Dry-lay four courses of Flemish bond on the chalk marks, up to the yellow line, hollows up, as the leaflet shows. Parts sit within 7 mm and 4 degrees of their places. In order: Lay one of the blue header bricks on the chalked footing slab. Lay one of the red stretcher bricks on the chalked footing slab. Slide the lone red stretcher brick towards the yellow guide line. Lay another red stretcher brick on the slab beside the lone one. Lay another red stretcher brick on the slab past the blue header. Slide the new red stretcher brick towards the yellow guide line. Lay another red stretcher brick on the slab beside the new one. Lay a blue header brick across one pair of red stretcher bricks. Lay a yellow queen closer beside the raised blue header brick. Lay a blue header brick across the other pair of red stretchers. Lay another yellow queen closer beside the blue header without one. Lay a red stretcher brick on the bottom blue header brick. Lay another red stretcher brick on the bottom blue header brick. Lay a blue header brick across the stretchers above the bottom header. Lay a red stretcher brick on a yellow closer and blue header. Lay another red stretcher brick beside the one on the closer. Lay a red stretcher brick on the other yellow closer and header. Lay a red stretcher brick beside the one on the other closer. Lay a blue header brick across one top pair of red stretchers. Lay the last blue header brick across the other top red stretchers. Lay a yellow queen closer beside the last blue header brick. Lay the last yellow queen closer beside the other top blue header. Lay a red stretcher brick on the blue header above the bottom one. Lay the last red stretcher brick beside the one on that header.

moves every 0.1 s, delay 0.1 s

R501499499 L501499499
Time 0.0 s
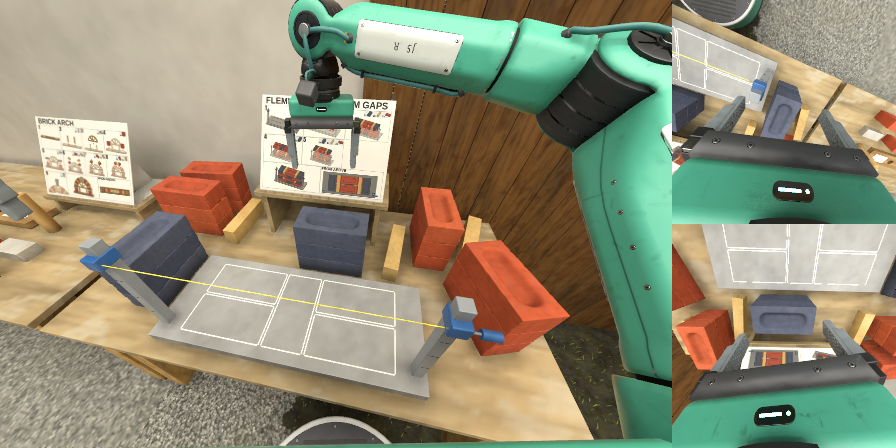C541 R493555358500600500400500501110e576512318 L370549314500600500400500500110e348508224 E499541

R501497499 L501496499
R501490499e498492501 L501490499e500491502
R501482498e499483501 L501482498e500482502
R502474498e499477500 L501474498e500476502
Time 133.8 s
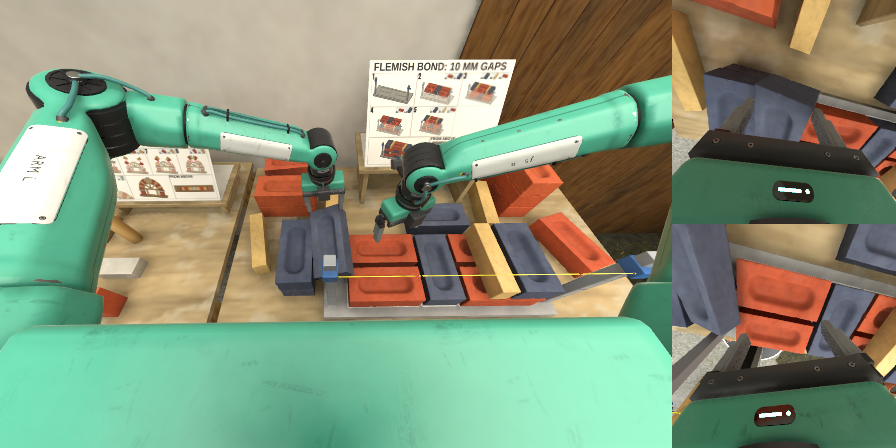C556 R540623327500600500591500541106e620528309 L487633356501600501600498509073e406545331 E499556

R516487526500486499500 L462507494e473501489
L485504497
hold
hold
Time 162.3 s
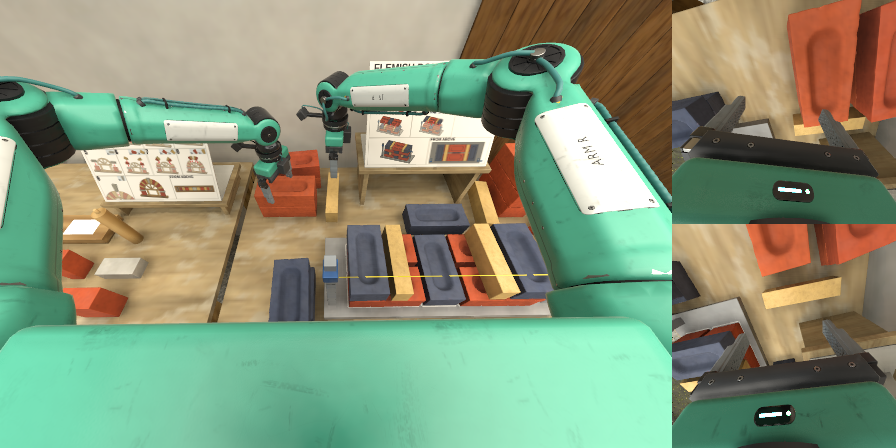C556 R496624390500600499506501600110e563544334 L449632379500600500530500595109e384544321 E499556

R463525507501497500500 L465503530500483500500e500509501
R463521506501497500500 L472503528500484500500e505510504
R470514504500497501500 L481504521501488501500e507509505
R478509501 L489503514501492501500e508506505
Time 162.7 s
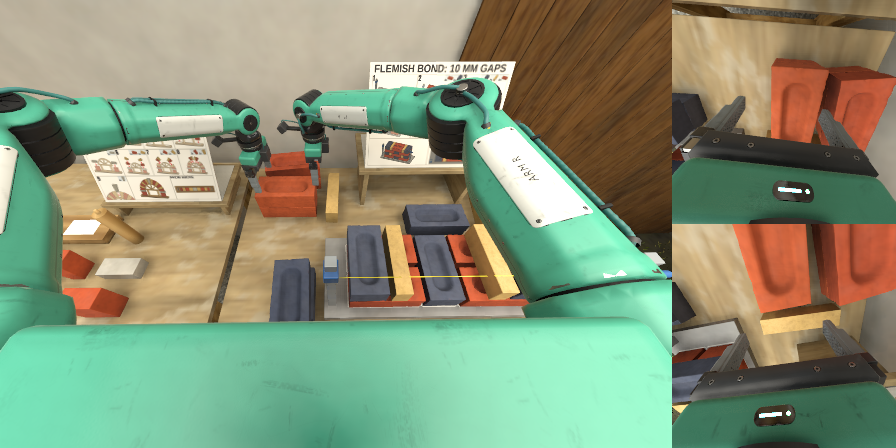C556 R480635394500600499502501600110e545554333 L435635391500600499506501600109e384547321 E499556

R487504500501499500500 L495501509501495500500
R492503499 L498500505500497500500
L499498502
R499499499 L500499500
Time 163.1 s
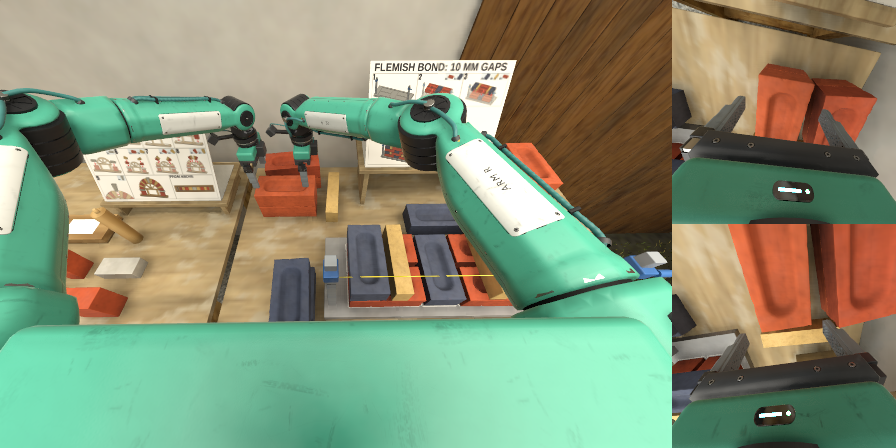C556 R475636394500600499500501600110e539556332 L433635395500600500500500600109e385547322 E499556

hold
hold
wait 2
R502499498 L502498499
R503499498 L503498499
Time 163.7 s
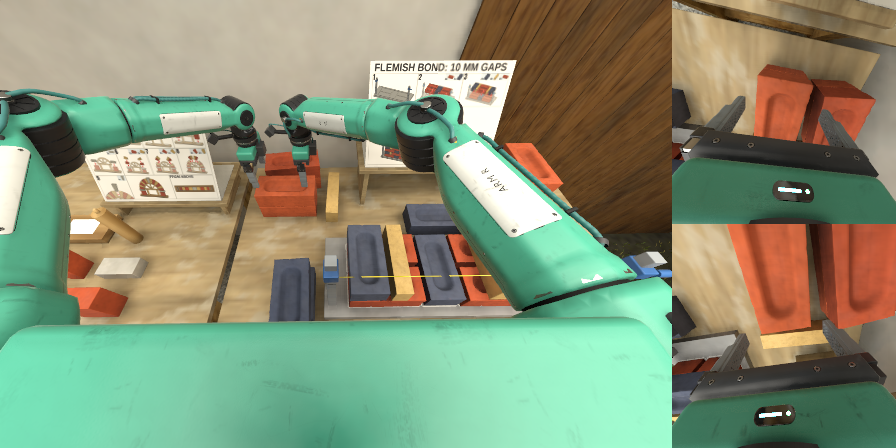C556 R474636394500600499500501600110e539556332 L433635395500600499500501600109e386547322 E499556

hold
hold
L501499498
hold
R502501498 L501501499
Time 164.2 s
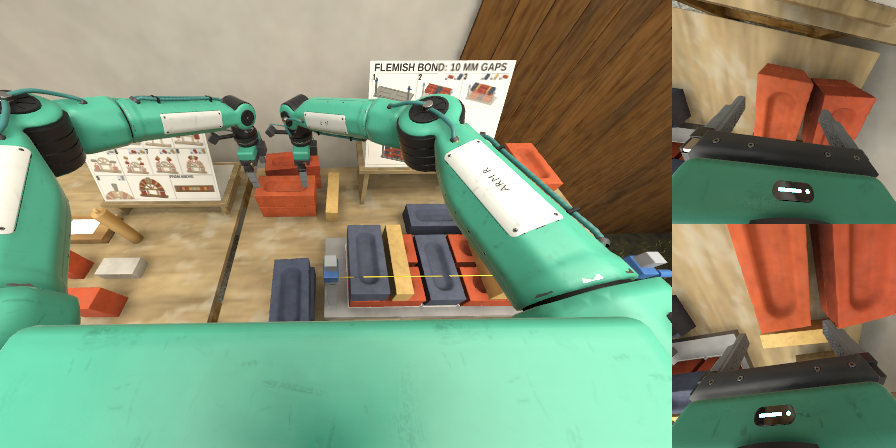C556 R475636394500600499500501600110e539556332 L433635395500600499500501600109e386547322 E499556

R502508498 L501508499
R501518498 L501518499
R500529498 L500529499
R500534498500501500500 L500534500501500500500
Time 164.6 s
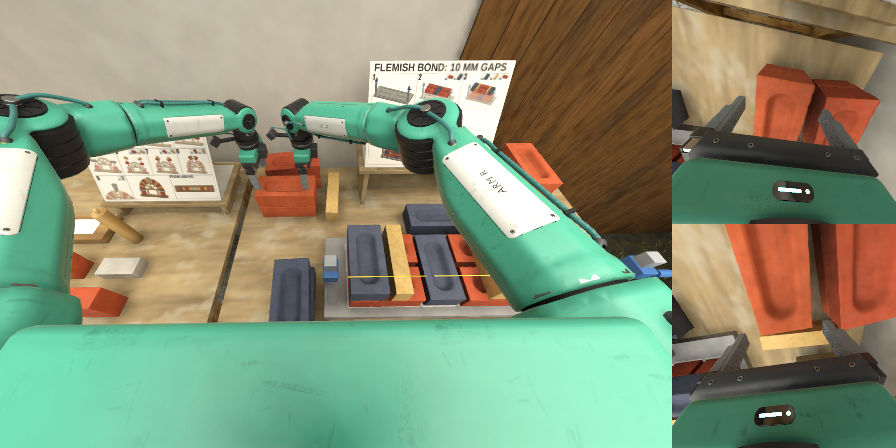C556 R475640394500600499500501600110e539558332 L433639395500600499500501600109e386550323 E499556

R501530498 L500531499e510519506
R501522498 L501523499
R502515499 L502514498
R502509498 L501509498
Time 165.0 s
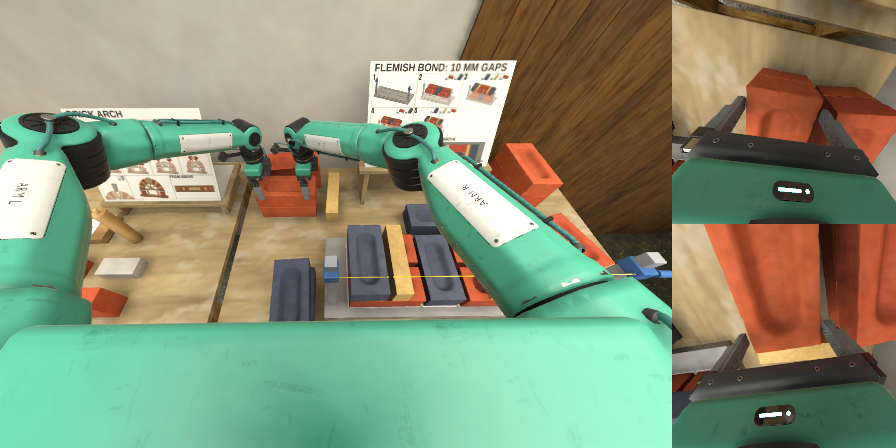C556 R474653394500600499501501600110e535567330 L433652395500600500500500600109e389557323 E499556

R501503498
L500500499
hold
R501499498500500500460 L501499499500500501460
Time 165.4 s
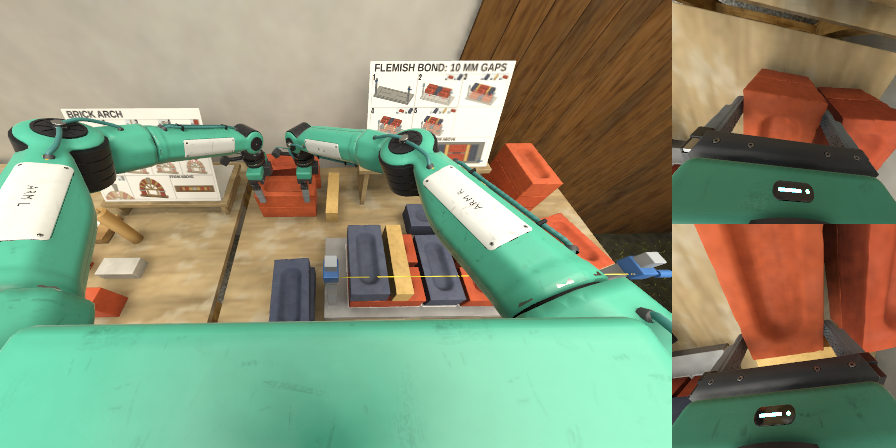C556 R474656394500600499501501600110e534569329 L433655395500600500500500600109e389559324 E499556

R501499499500500500460 L501499499500500501460
R501499498500500500460 L501498500500500500460
R501498498500500500490 L501498500500500500490
R501498498500500500490 L501498500500500500490
R501498498500500500490 L501498500500500500490
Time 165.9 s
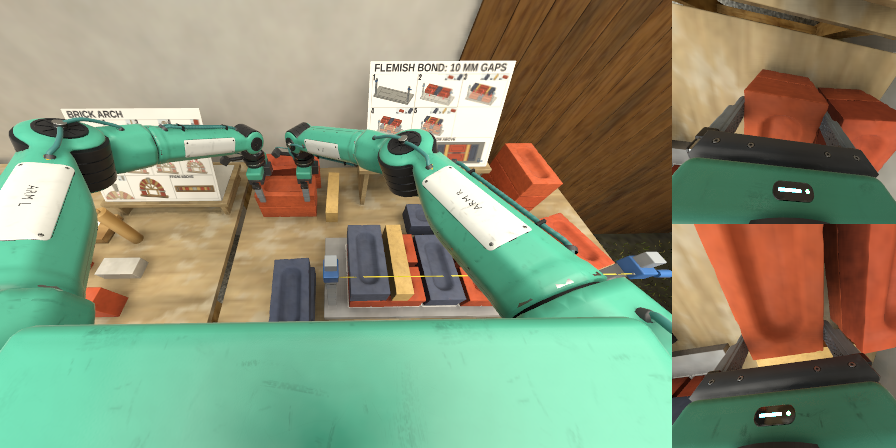C556 R474656394500600499501501600103e534569329 L433655395499600500500500600102e390559324 E499556

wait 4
R502490498 L502490499
R505480496 L504480497
R516468490 L515467491
R528460481501499501500 L528460482e499476501
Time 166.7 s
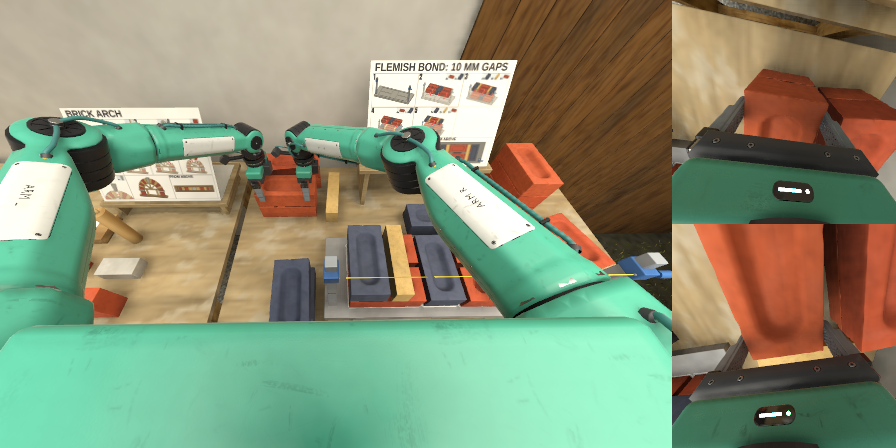C556 R475654393501600499501501600103e536567329 L434653394500600499500501600102e389557322 E499556

R540461474 L539461475
R544463472 L544462472
R545469471 L545469472e511483505
R545473471e551473497 L545473472e515485507
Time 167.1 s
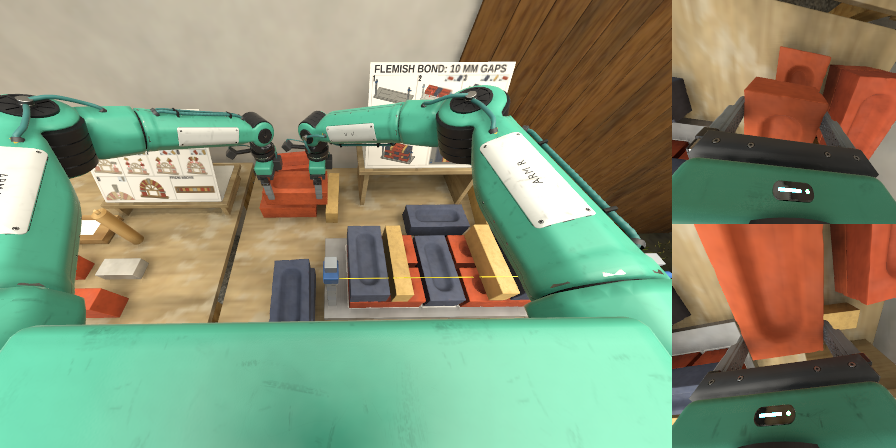C556 R488642384500600500501500600103e559552333 L447641385499600500500500600102e389549323 E499556

R545477470e549476493 L545477471e517488508
R547477470e549477490 L547477470e519488508
R547478470e548480487 L547477470e521487508
R547480469e547483484 L547479470e524489509
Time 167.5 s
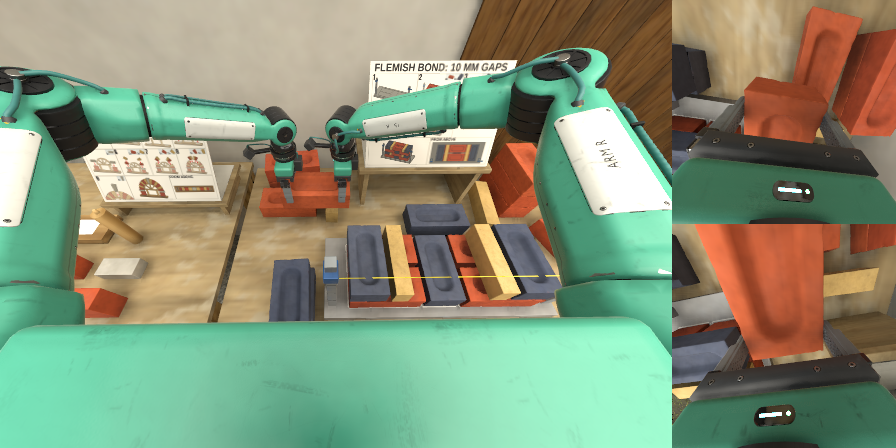C556 R509632371500600500501500600103e587537328 L468631372499600500499500600102e397540326 E499556

R547481469e547485482 L547480469501500499500e527491509
R547483468e546488479 L548482468e529492509
R547486468e545490477 L547485468e532493509
R547490467e544493474 L547488468e534495509
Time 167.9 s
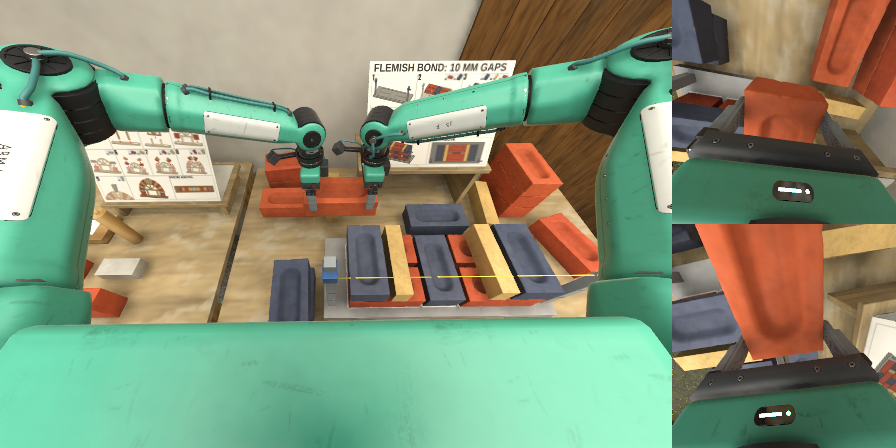C556 R528626358500600500501500600103e607531319 L487625359499600500499500600102e408536329 E499556

R547491467e543495472 L547490468e536496508
R546494466e543499469 L547492467e538498507
R547494466e542500466 L547493466e541499506
R546495466e544510462 L546494466e542500505
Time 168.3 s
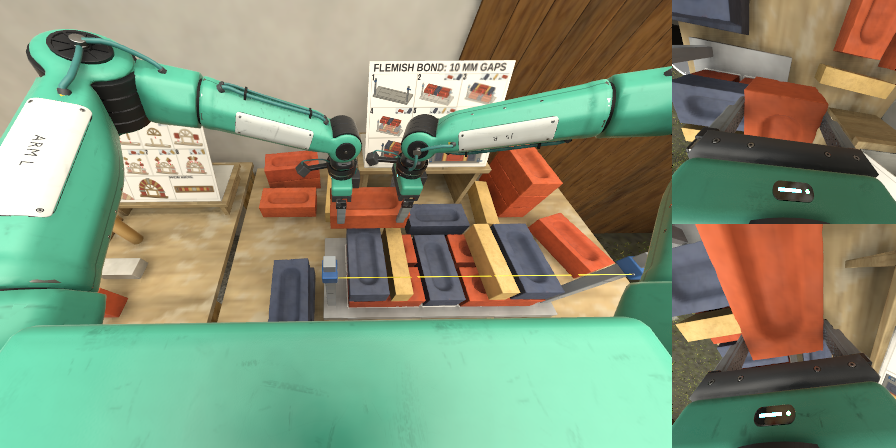C556 R545624346499600500501500600103e621530308 L504623348499600500499500600102e419535332 E499556

R546495466e544517458 L545494467e543500503
R545497466e542519454 L545495466e545501501
R545498466e540523449 L545496467e546503499
R546498466 L545496466e547503497
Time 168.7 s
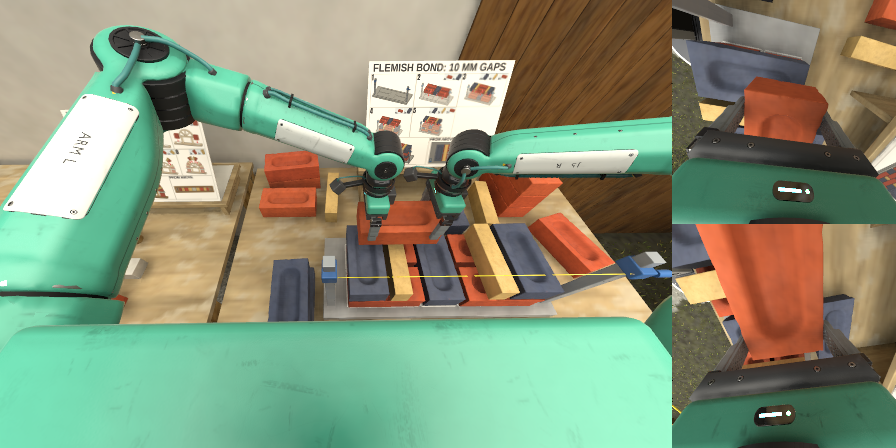C556 R563624332499600500501500600103e640535289 L523623334499600500499500600102e437535333 E499556

R546499466 L545497466e548505495
R545500467e527522439 L545498467e548506493
R541502469e522526441 L541501469e545507491
R536504473 L536502473e541507490
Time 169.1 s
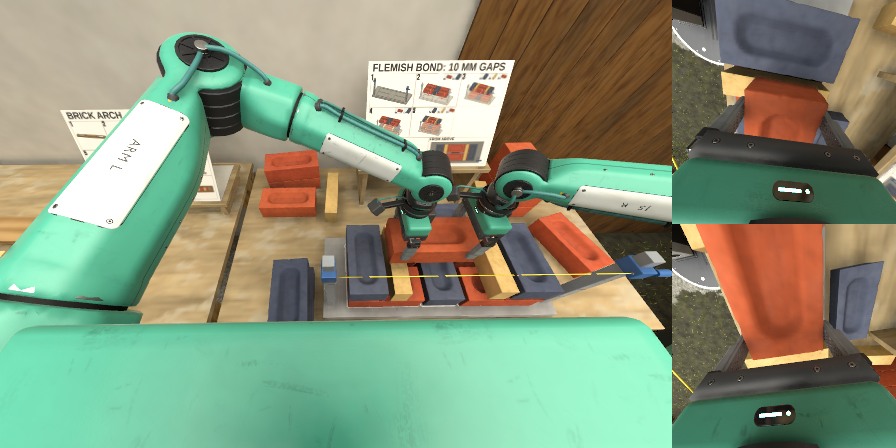C556 R582625319499600500500500600103e653545264 L542624321499600500499500600102e456537331 E499556

R527504479 L526502479e531509492
R518502485 L518501486e521507494
R511500490 L511499491e516504495
R506499494 L506498494e512502496
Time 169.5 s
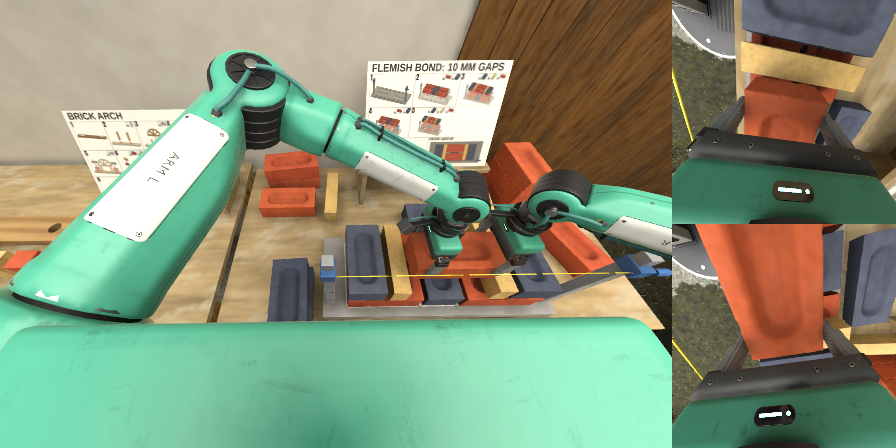C556 R595628310499600500501500600103e657552243 L554627312499600500499500600102e469540327 E499556

R503498496 L503496497e506501498
Le503500499
hold
hold
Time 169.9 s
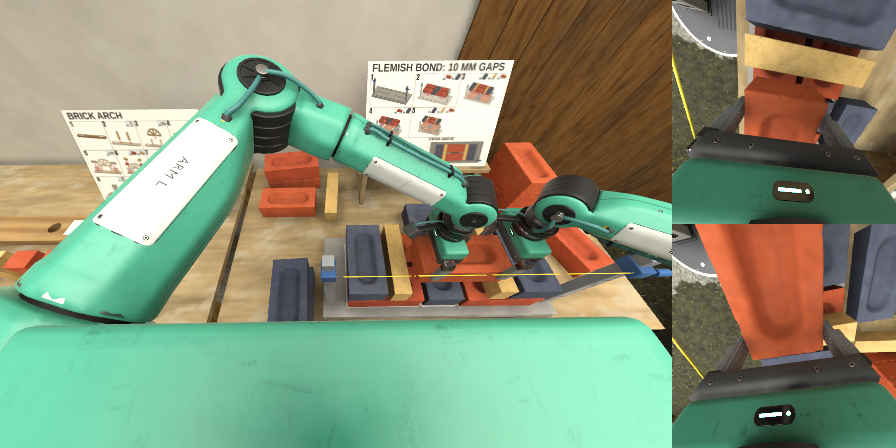C556 R596629309499600500501500600103e658553242 L556628311499600500499500600102e471541327 E499556

R499502498 L499501499
R499510499 L499510499
R499521499 L499520499e501526502
R499527498 L499525498e501532502
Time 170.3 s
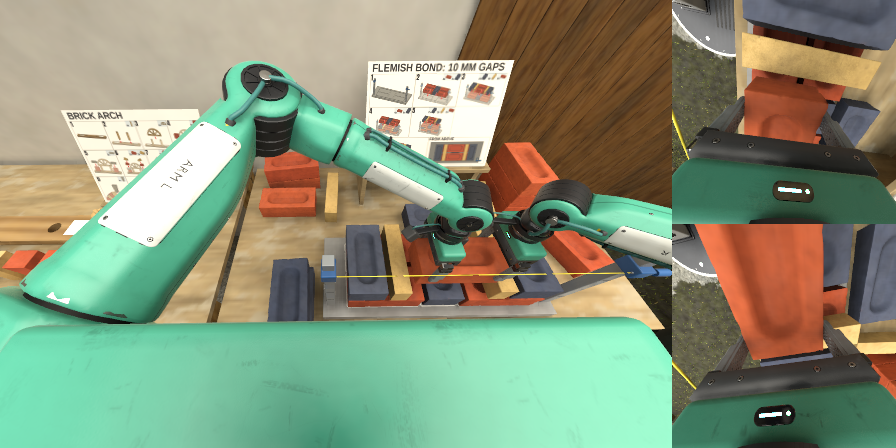C556 R596633309499600500501500600103e658553243 L556632311499600500499500600102e471542327 E499556

R499525492e499502509 L499524492e502534499
R499520487e500505503 L499519487e501532498
R499515483 L499514483e502533498
R499512484 L500511484e502529497
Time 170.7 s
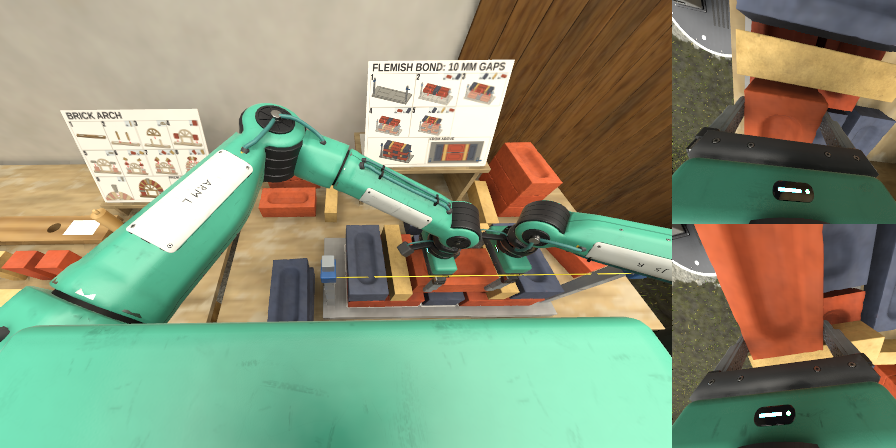C556 R596644306499600500501500600103e657553245 L556643308499600500499500600102e471556327 E499556

R499509490 L499508490
R498509496499500499510 L499509496500500499510
R498504499499500499503 L499504499501500500503
hold
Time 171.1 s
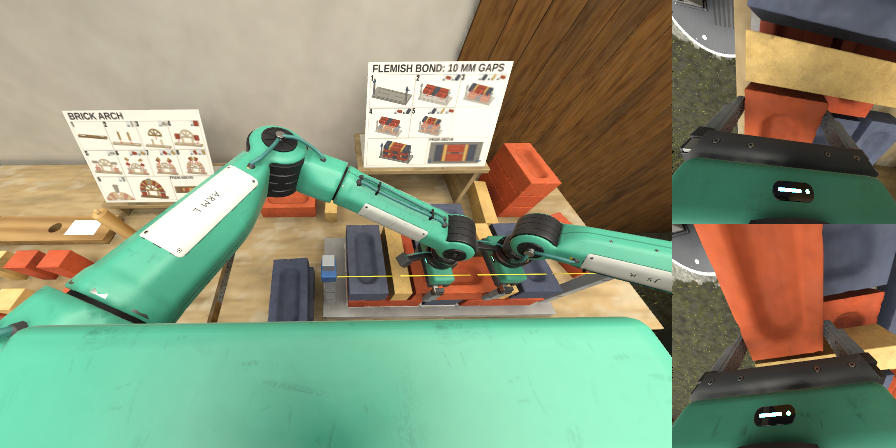C556 R596649303500600499501501600110e658554246 L556649305500600500499500600110e471565327 E499556

L500500499500500500500
hold
hold
hold
hold
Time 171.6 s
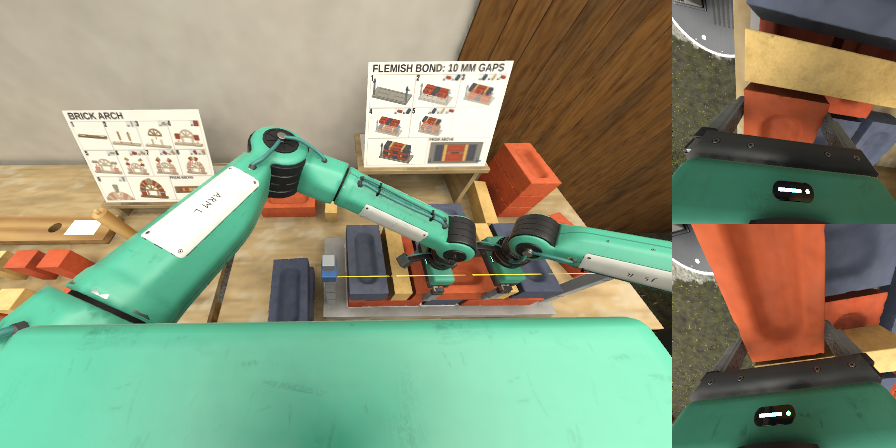C556 R596650303500600499500501600106e657554246 L556649305499600500499500600105e471565327 E499556

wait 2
Re499503497
R498499499 L497499499
R497499499
hold
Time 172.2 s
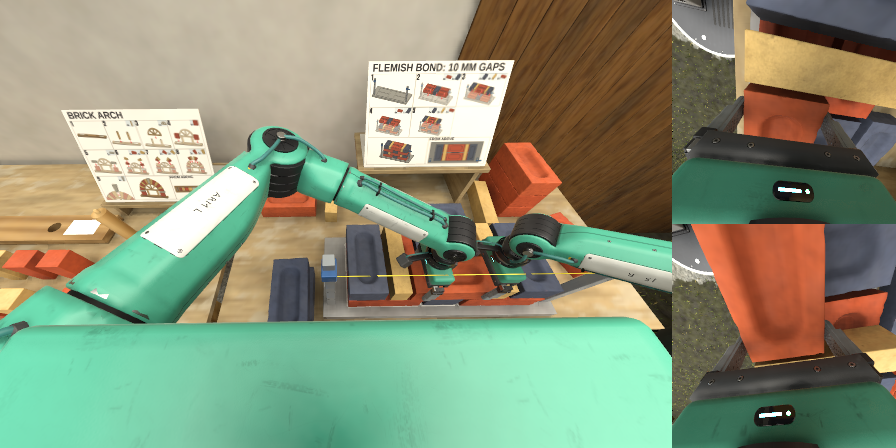C556 R596649303500600498500502600106e657555246 L556648305499600501499499600105e471565327 E499556

hold
hold
R500482499 L499482499
R499468501500499500500 L498468501
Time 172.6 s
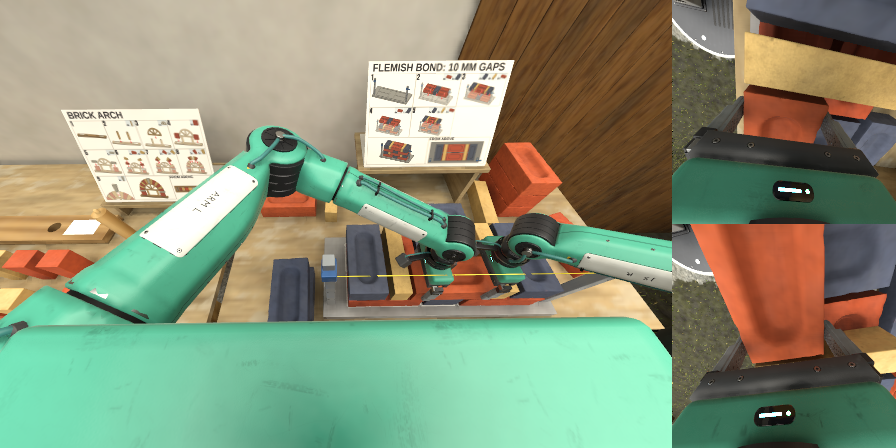C556 R596649303500600498500502600106e658555245 L556648305499600500499500600105e471564327 E499556

R497469511500498500500 L497469510501498500500
R496481525500496500504 L496481519500496500505e495487503
R494485539500492500500 L495485528500492500500e491489504
R491484547500488500500 L494484531500488500500
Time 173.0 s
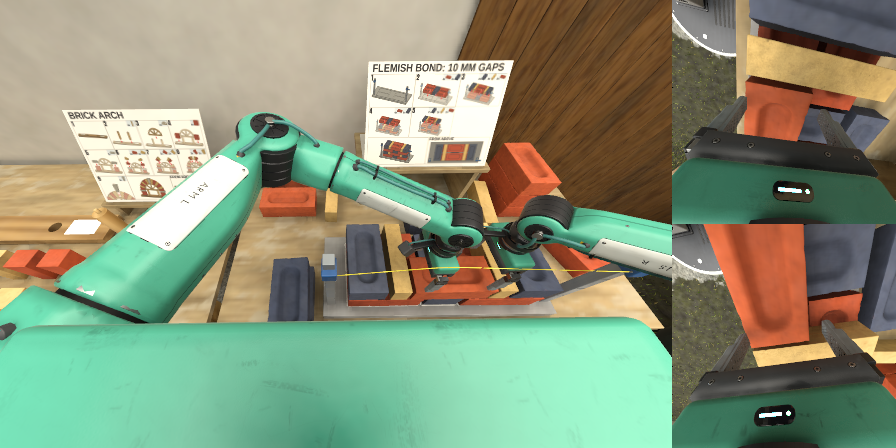C556 R596639309500600499497501600110e657554247 L555638309499600501496499600109e469559329 E499556

R488482545500485500500e490490542 L492483525500484500500
R487481540500483500500 L492481516500483500500
R486482534501481500500 L493482509500482500500
R485482532501481500500 L494482507500481500500
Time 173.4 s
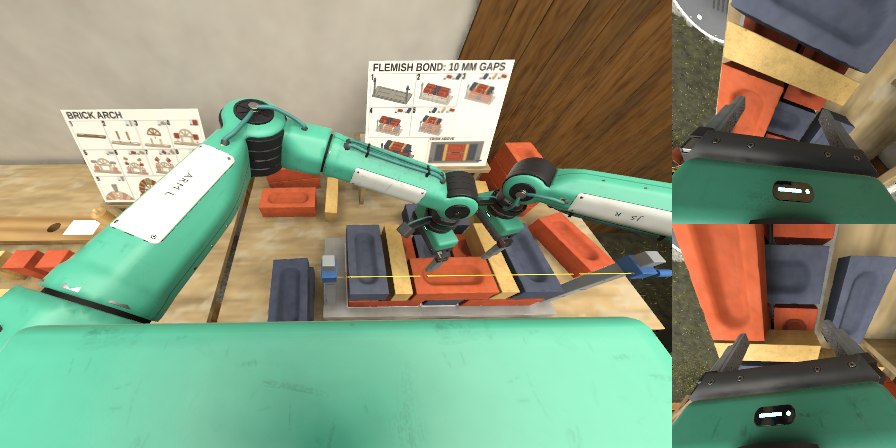C556 R592632326500600498477502597110e654550263 L553631319499600501476499597110e464555330 E499556

R485482530501481500500 L495483506500481500500
R484483528500481500500 L495483505500481500500
R483483527500482500500 L496483504500482500500
R482483526500482500500 L497483504501482499500
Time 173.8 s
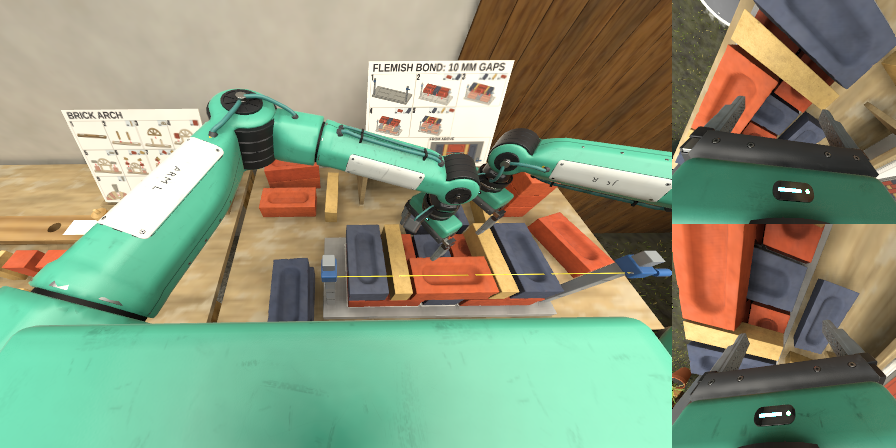C556 R586626340500600499451501587110e649547276 L551624323499600500450499587110e461552331 E499556

R481483525501481500500 L498483505501482499500
R481483524501481500500 L499483505500482500500e499491500
R482484522500483500500 L499485505500483500500e502489499
R483486519500485500500e485494521 L499486505500485500500
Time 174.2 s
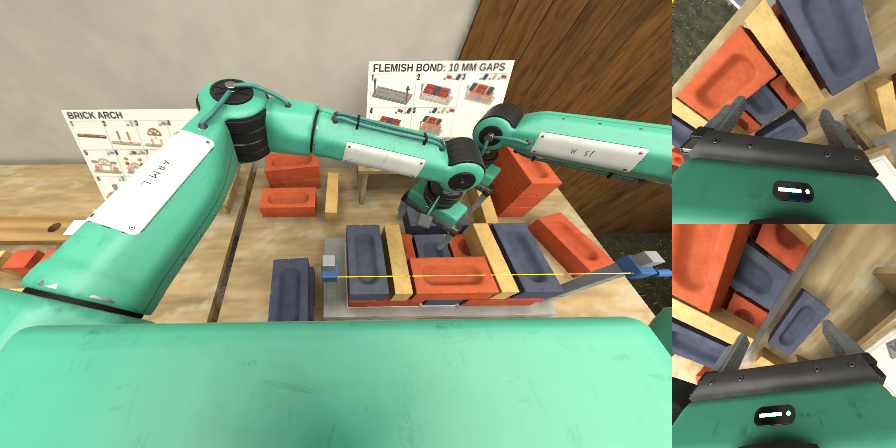C556 R579620351500600499429501571110e643545287 L550618325499600501429499570110e460549332 E499556

R486489514500488500500e488496516 L499489504500488500500
R490490510501492500500e491494511 L500490503500491500500
R494495505501495500500 L500495501500494500500
R496496503500497500500 L500496501500497500500
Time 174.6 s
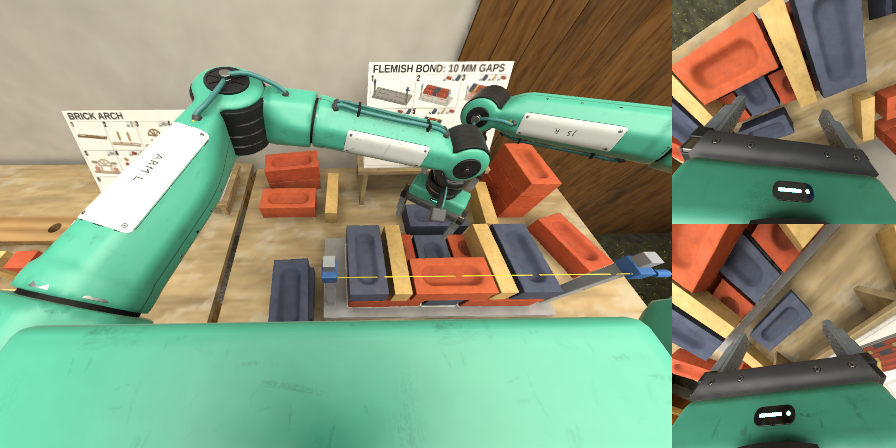C556 R574614358500600499417501556110e638542294 L551613327499600501417499555110e460544331 E499556

hold
R498499500
hold
hold
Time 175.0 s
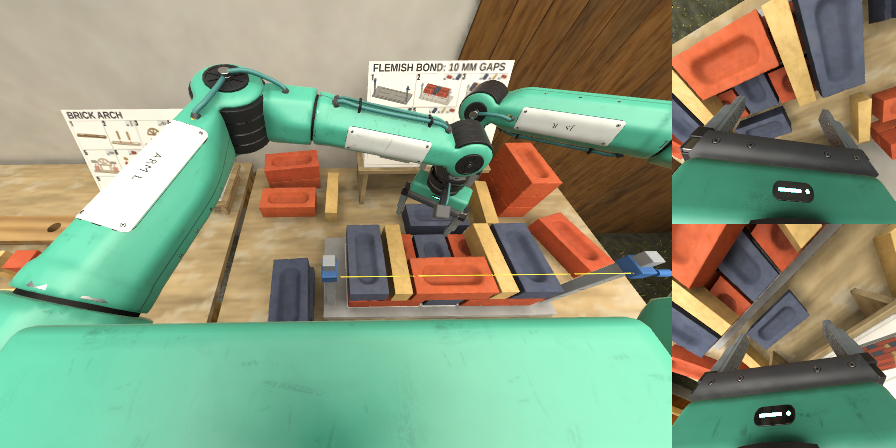C556 R573614359500600498416501555110e637542295 L551612327499600501416499554110e460544331 E499556

hold
B501496501
B502488502
L500499499 B504479503
B506471504
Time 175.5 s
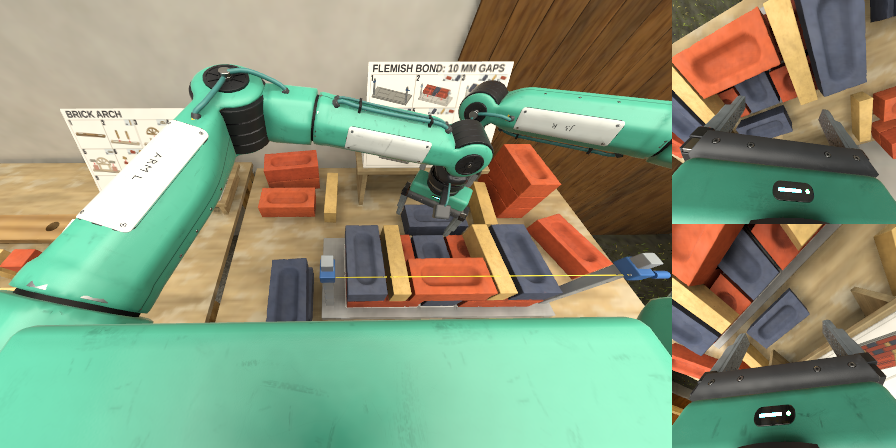C556 R574614359500600499416501555110e638542295 L551612328499600501416499554110e460544331 E499556

B508462505
B509455506
B510449507
B511444507
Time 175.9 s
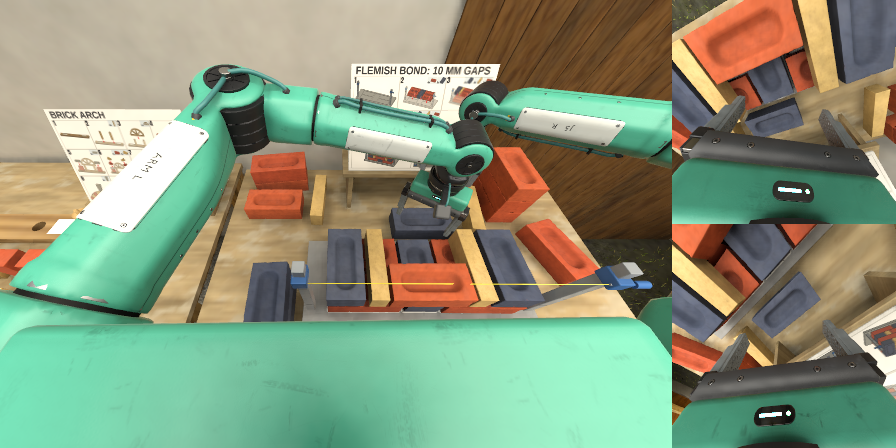C556 R574614359500600499416501555110e638542295 L551612327499600501416499554110e460544331 E499556

B512439508
B513435509
B514433509
B514433509
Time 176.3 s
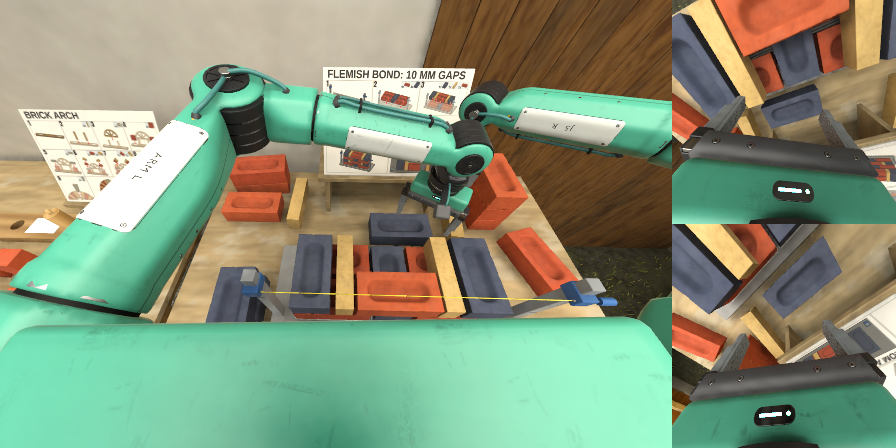C556 R573614359500600499416501555110e634542294 L551612327499600501416499554110e457544331 E499556

B514432509
B513434509
B513437509
B512440508
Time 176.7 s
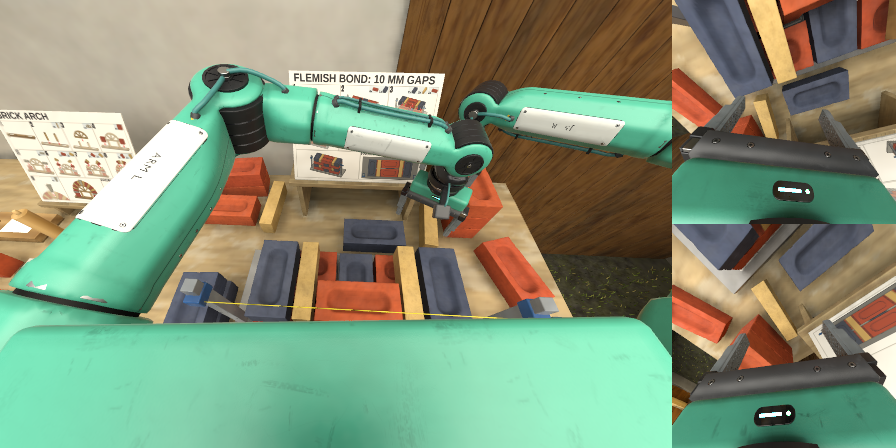C556 R573614359500600499416501555110e634542294 L551612327499600501416499554110e456544331 E499556

B511445507
B510450507
B509457506
B507465505
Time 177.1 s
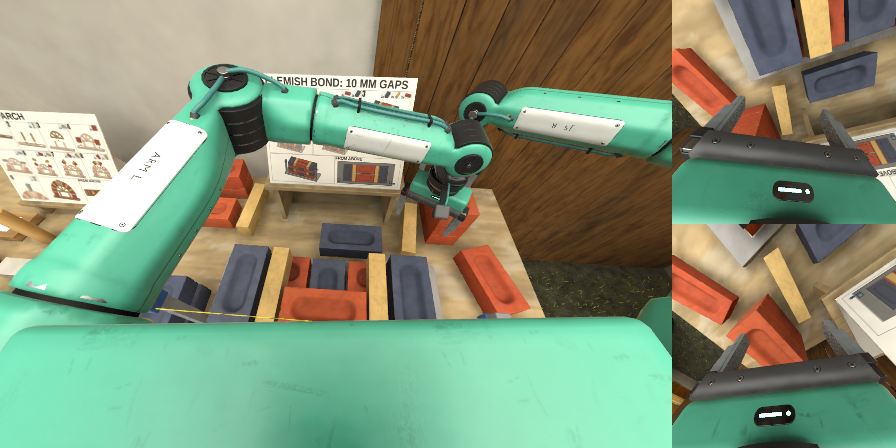C556 R573614359500600499416501555110e636542295 L550612327499600500416499554110e459544331 E499556

B506473503
B504481502
B502490501
hold
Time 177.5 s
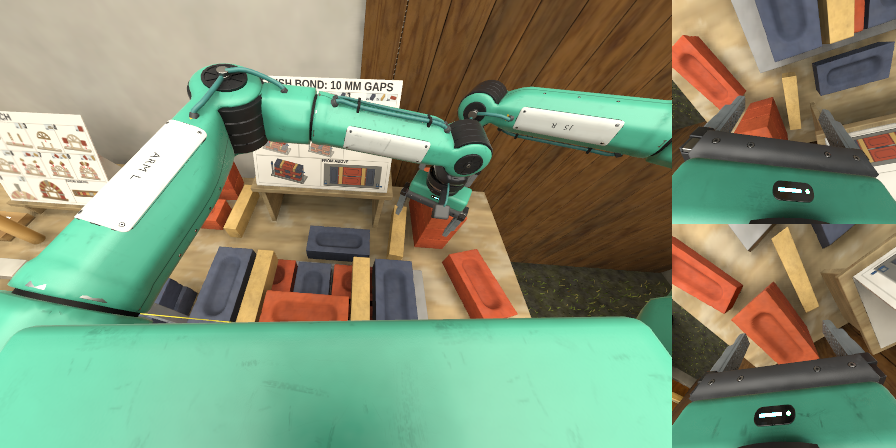C556 R572614359500600499416501555110e636541295 L550612327499600500416499554110e459544331 E499556

hold
B500499501
B500497501
B501496501
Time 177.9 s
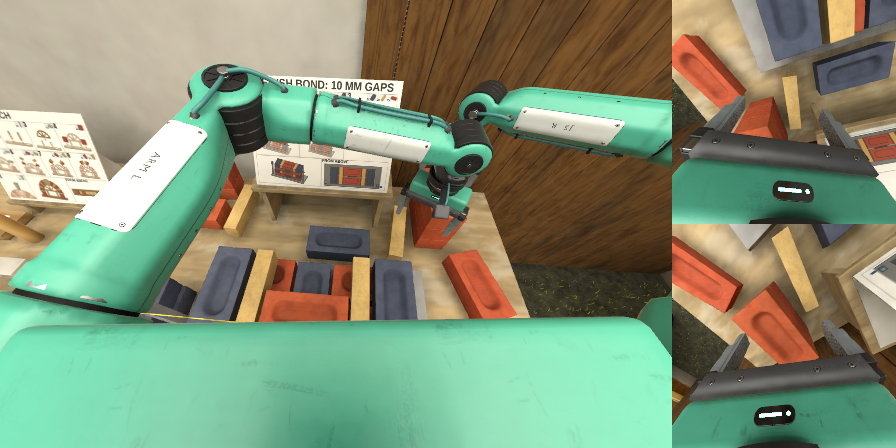C556 R573614359500600499416501555110e638542295 L551612327499600501416499554110e460544331 E499556

B501495500
B501495500
B501494501
B502493501
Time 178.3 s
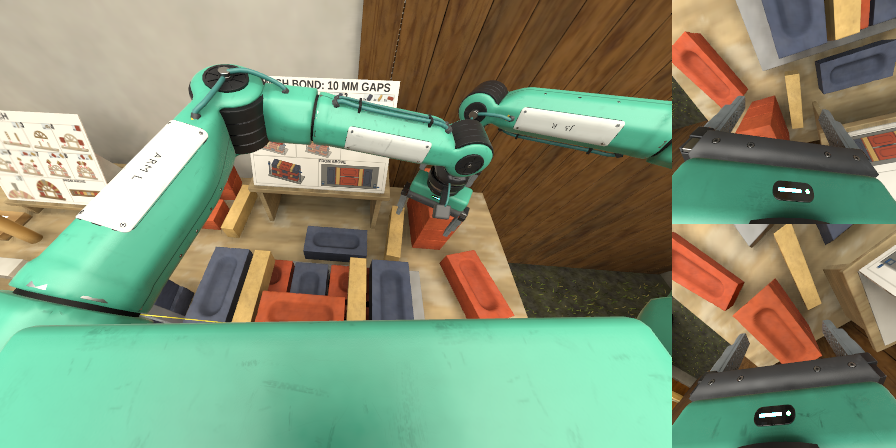C556 R573614359500600499416501555110e637542295 L551612327499600501416499554110e460544331 E499556

B502492501
B502492501
R500499499 B501491502
B502490502
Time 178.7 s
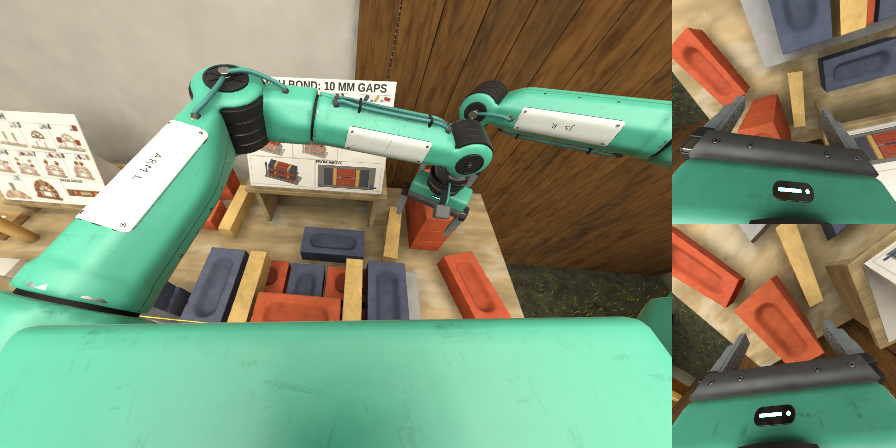C556 R573614359500600499416501555110e637542294 L551612327499600500416499554110e460544331 E499556

B502490501
B502490501
B502489501
B502489502
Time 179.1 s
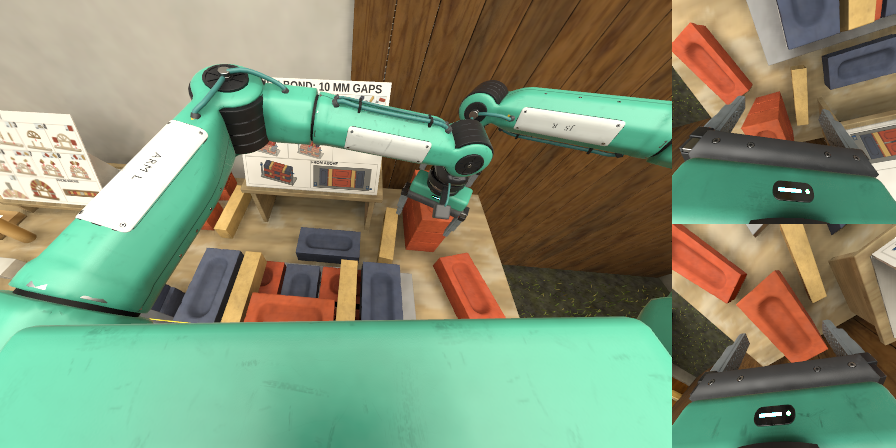C556 R573614359500600499416501555110e637542294 L551612327499600501416499554110e459544331 E499556

B502489502
B502489502
B502489501
B502489501
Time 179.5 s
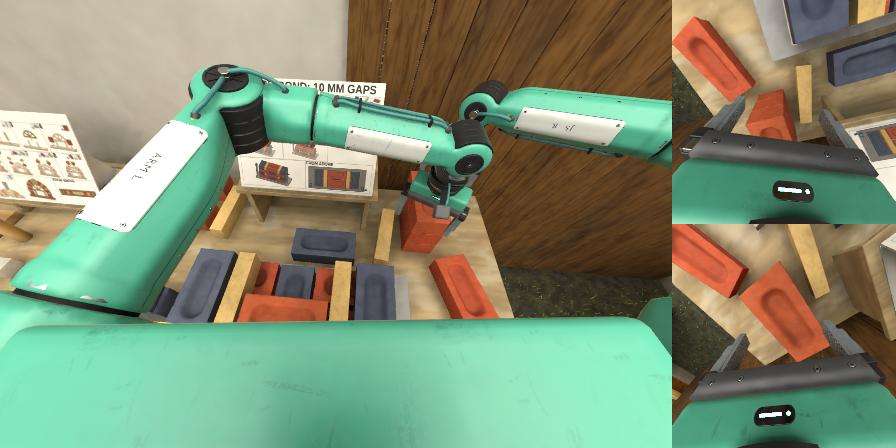C556 R573614359500600499416501555110e637542294 L551612327499600501416499554110e459544331 E499556

B502489501
B502490501
B502490501
B502491502
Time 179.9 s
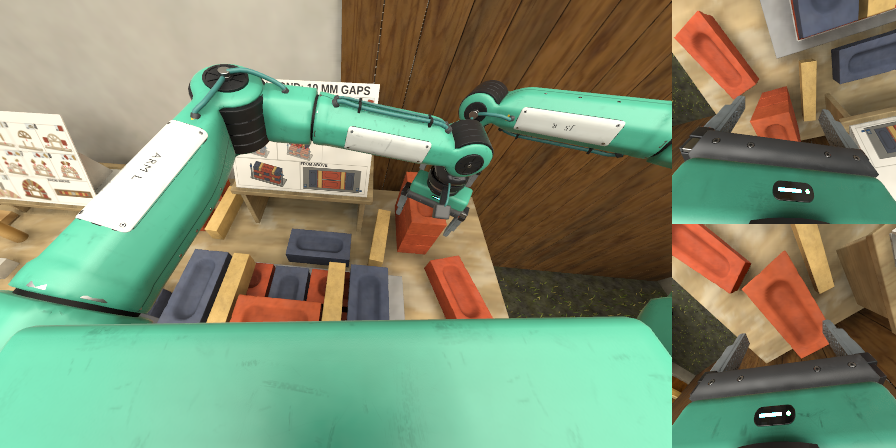C556 R573614359500600499416501555110e637542295 L551612327499600501416499554110e460544331 E499556

B502491502
B502492501
B502492501
B501493501
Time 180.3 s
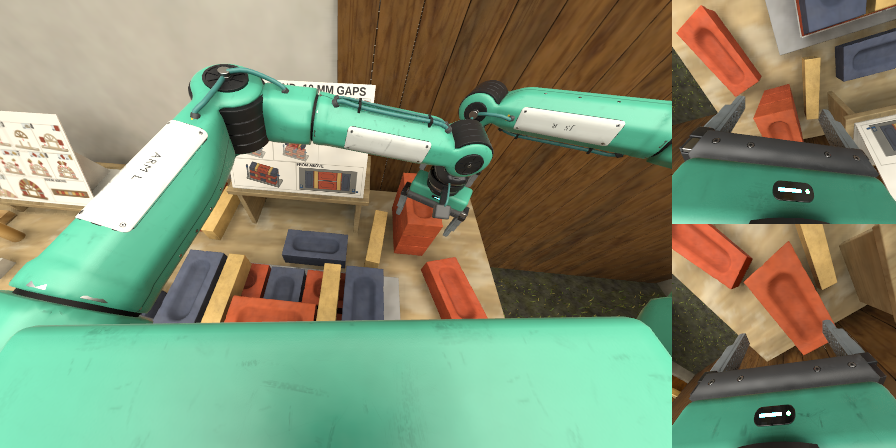C556 R573614359500600499416501555110e637542295 L551612327499600501416499554110e459544331 E499556

B501494501
B501495500
hold
L498499500
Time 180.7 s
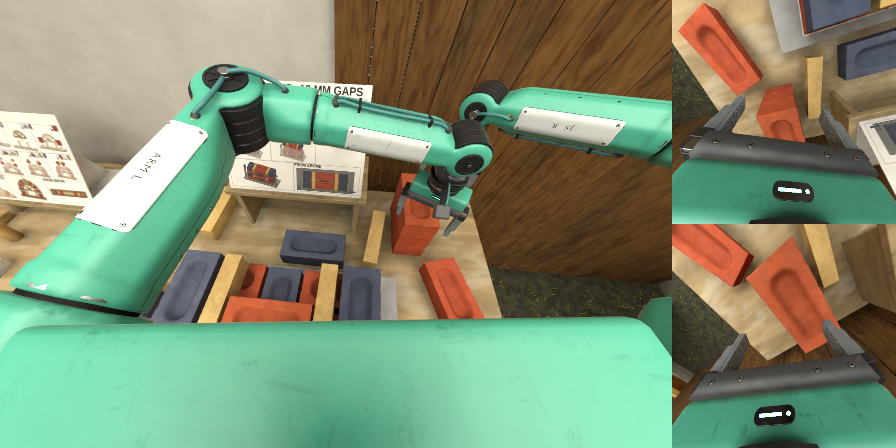C556 R573614359500600499416501555110e637542295 L551612327499600501416499554110e460544332 E499556

hold
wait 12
L498499500
R499496499500503500500 L495496502500503500500
R499492499500507500500 L491493504500507500500
